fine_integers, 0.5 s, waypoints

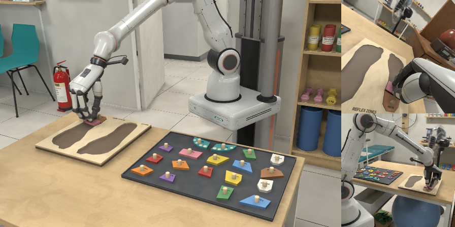R 669 -98 47, 0 2 -100, 98 18 0, 1, tips 22 55 176, 33 78 178, 9 78 178, -14 58 88, -31 57 79. Camera 1140 1083 588, -53 -74 -40, -80 60 -4
66858,-9800,4711,-20002,-24040,-150,131,2156,5523,17617,3346,7803,17807,857,7765,17781,-1411,5801,8768,-3056,5689,7922

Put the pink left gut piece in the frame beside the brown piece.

66857,-9802,4111,-20017,-24010,-167,0,2212,5904,17509,3301,7644,17751,836,7637,17753,-1434,5736,8835,-3007,5685,7902
